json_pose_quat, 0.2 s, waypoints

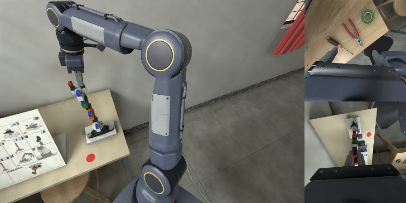R 479 -259 369, 11 16 -98, -81 59 1, 12. L 191 470 234, 0 0 -100, 17 -99 0, 110. Base. Camera 16 -66 715, 37 -56 -74, -83 -56 0
{"right": {"position": [0.479, -0.259, 0.369], "rotation": [0.084, -0.451, 0.887, 0.047], "gripper": 0.012}, "left": {"position": [0.191, 0.470, 0.234], "rotation": [0.001, 0.996, 0.084, -0.001], "gripper": 0.110}, "base": [0.000, 0.000, 0.000]}

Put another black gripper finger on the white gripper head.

{"right": {"position": [0.479, -0.259, 0.371], "rotation": [0.087, -0.451, 0.887, 0.048], "gripper": 0.027}, "left": {"rotation": [0.002, 0.996, 0.084, 0.000]}}
